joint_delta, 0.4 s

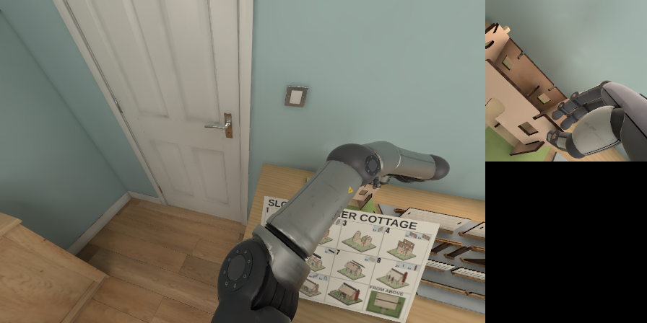R joints 49 126 -8 54 81 -62 -77, -304 -625 163, 6 0 -100, -4 -100 0, 11, tips 12 26 104, 20 50 106, 3 49 105, -8 36 48. Torso joints 748. Base. Head -75 40. Camera 70 -85 630, 21 -74 -64, -96 -27 0

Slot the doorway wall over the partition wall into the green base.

R303445615645581495448504t501500501i500503499m502504501r500499506 B500500500 E501500
